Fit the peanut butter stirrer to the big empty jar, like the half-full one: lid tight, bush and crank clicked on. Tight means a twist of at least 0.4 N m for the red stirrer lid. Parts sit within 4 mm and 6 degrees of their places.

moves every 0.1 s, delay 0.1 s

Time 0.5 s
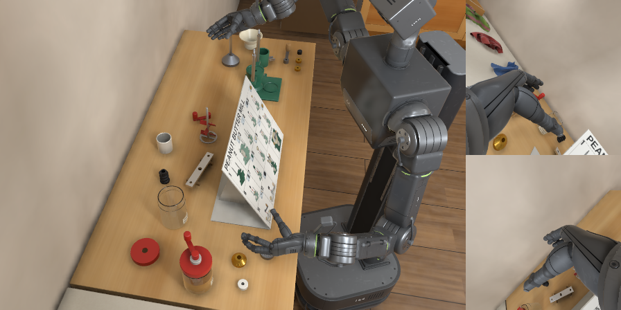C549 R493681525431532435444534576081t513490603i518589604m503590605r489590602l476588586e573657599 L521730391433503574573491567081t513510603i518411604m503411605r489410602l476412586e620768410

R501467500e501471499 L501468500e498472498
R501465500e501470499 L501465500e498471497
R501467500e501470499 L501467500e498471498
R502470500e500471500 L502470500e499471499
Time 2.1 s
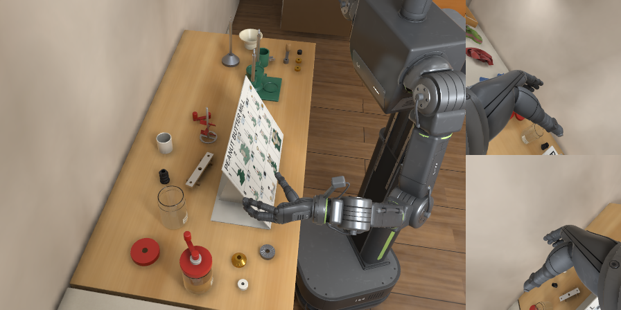C549 R493643525431532435444534576081t513490603i518589604m503590605r489590602l476588586e573621599 L521692391433503574573491567081t513510603i518411604m503411605r489410602l476412586e619733409

R502471500e500471500 L502471500e500471501
R502474500e499472500 L502474500e501472502
R502480500e498477500 L502480500e502476503
R501488500e498485500 L501488500e501484502
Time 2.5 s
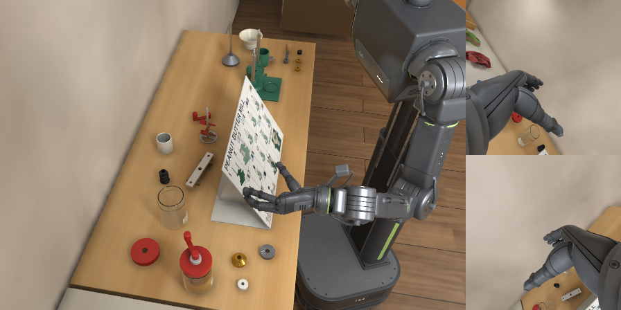C549 R493634525431532435444534576081t513490603i518589604m503590605r489590602l476588586e573612599 L521683391433503574573491567081t513510603i518411604m503411605r489410602l476412586e620723409

R501494500
hold
hold
hold
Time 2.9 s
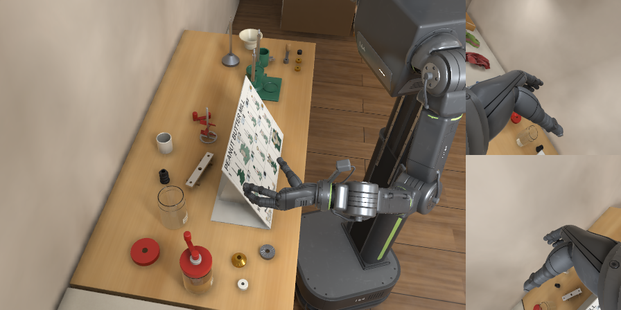C549 R493631525431532435444534576081t513490603i518589604m503590605r489590602l476588586e573608599 L521681391433503574573491567081t513510603i518411604m503411605r489410602l476412586e620719410

hold
B503501502
B511504508
B522508516
B533511524
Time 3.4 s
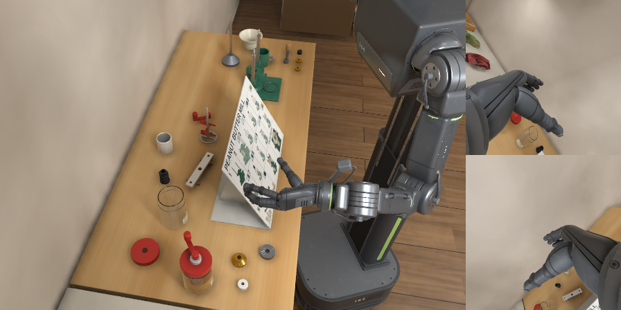C549 R492631523432532434443534575081t513490603i518589604m503590605r489590602l476588586e570608598 L521680390432503573573492568081t513510603i518411604m503411605r489410602l476412586e619719409

B542515530
B549518535
B554520539
B557520541
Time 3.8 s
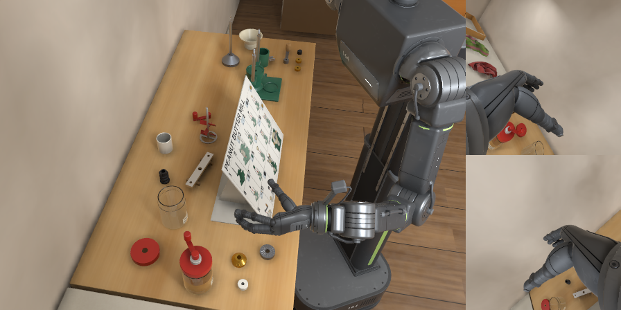C549 R475631502437532429438534570081t513490603i518589604m503590605r489590602l476588586e548607583 L515680372426503567567491574081t513510603i518411604m503411605r489410602l476412586e612719399

B556520541
B554520539
B549518536
B542515530
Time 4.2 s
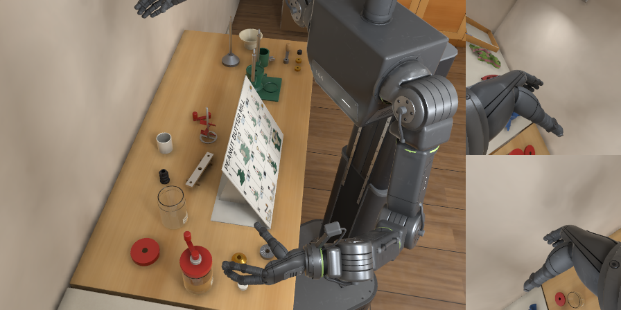C549 R454632470446532422430534563081t513490603i518589604m503590605r489590602l476588586e518608559 L509681345419503559558491581081t513510603i518411604m503411605r489410602l476412586e603719384

B532511524
B522508516
B511504508
hold
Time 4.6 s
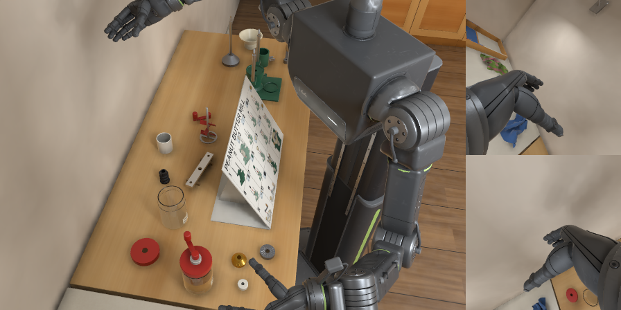C549 R444632448452532419426534558081t513490603i518589604m503590605r489590602l476588586e501608543 L507681327415503553552491585081t513510603i518411604m503411605r489410602l476412586e599719374

hold
hold
hold
hold
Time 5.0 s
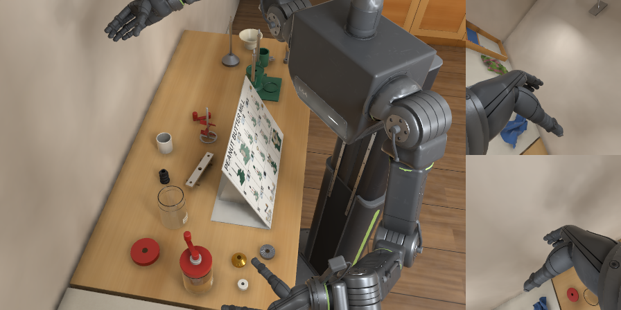C549 R445631449452532418425534557081t513490603i518589604m503590605r489590602l476588586e500608542 L509680328415503552552491585081t513510603i518411604m503411605r489410602l476412586e598719373

hold
hold
hold
hold
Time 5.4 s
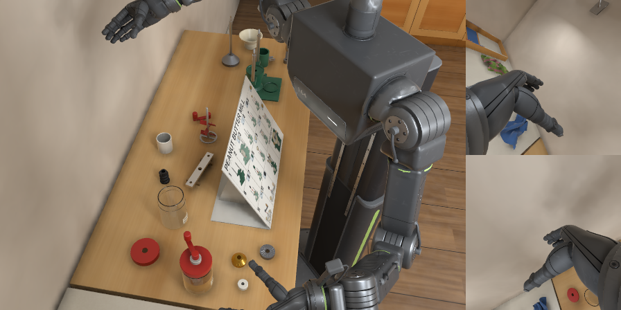C549 R444631447452532418425534557081t513490603i518589604m503590605r489590602l476588586e500608542 L507681327415503552552491585081t513510603i518411604m503411605r489410602l476412586e598719373

hold
hold
hold
hold
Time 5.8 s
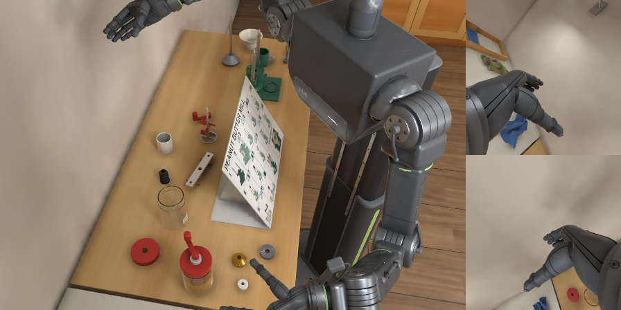C549 R444631448452532418425534557081t513490603i518589604m503590605r489590602l476588586e500608542 L508680328415503552552491585081t513510603i518411604m503411605r489410602l476412586e598719373

hold
Ri501500500r500487501l500496502
Ri502500500m501500500r500463494l502476506
Rm502500500r502448471l505451493
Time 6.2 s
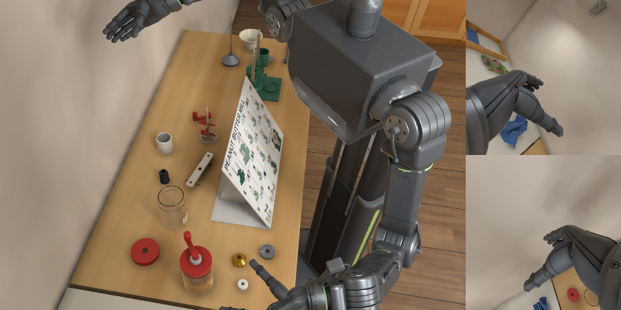C549 R444631448452532418425534557081t513490603i518589604m503590605r489587603l476587586e500608542 L508680328415503552552491585081t513510603i518411604m503411605r489410602l476412586e598719373

Rr502461456l506451469
Rr502485465l504474462
Rr501497484l501494473
Rr500500497l500501490
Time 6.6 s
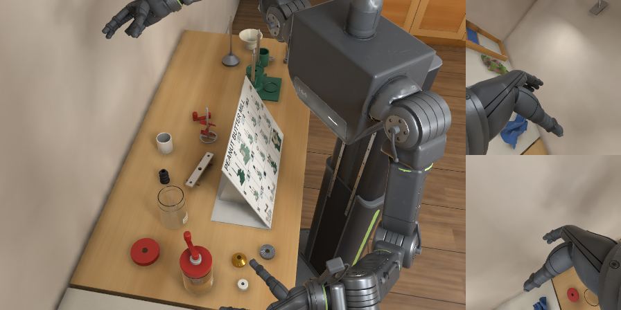C549 R444631448452532418425534557081t513490603i520589604m505590605r491534562l482532562e500608542 L508680328415503552552491585081t513510603i518411604m503411605r489410602l476412586e598719373

Rr500499496l500500496
R502502500498500498500r500500498
R503509498493500492500r500500498
R505521494484500481500r500500499
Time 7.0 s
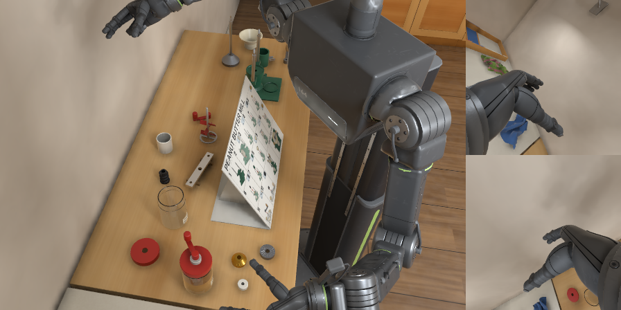C549 R444631448452532418425534557081t513489603i520589604m505590605r492534557l482533551e500608542 L508680328415503552552491585081t513510603i518411604m503411605r489410602l476412586e598719373

R509533490473500468500
R514543485461502454500e487536511
R520546482450506440500
R524544479440511426500
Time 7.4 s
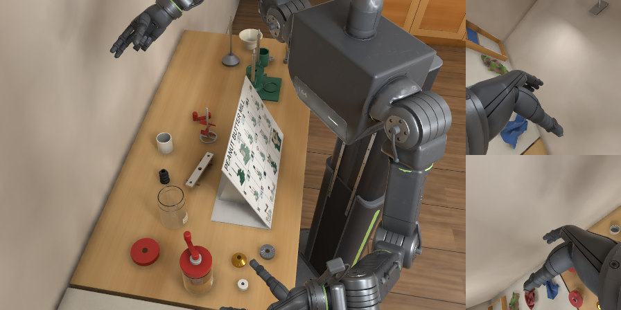C549 R446640445460524412441567545081t513489603i520589604m505590605r492534556l482532550e496615544 L508680327415503552552491585081t513510603i518411604m503411605r489410602l476412586e598719373

R525536480432518413500
R518525485426525402500
R504516495422531392500
R485514509420536384500e519587515
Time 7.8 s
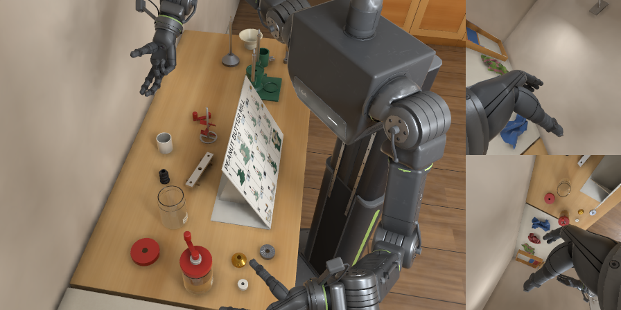C549 R453652438452496412524596483081t513489603i520589604m505590605r492534556l482532550e493635549 L508680328415503552552491585081t513510603i518411604m503411605r489410602l476412586e598719373

R467521527419540379500
R452538546420544378500
R448561562422546380500
R453585573424548385500
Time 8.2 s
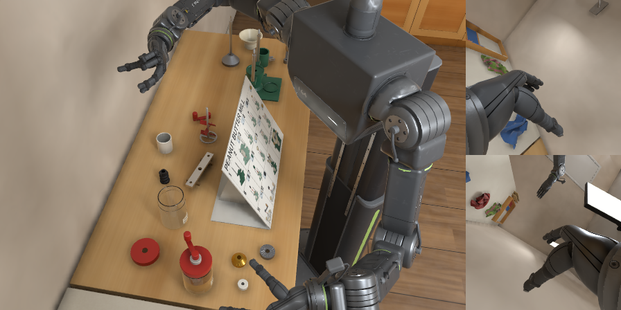C549 R444659444422517439555473421081t513489603i520589604m505590605r492534556l482532550e501662553 L508680328415503552552491585081t513510603i518411604m503411605r489410602l476412586e598719373

R468604576429549392500
R488615574436549402500
R508616565445546414500
R523607554454542427500
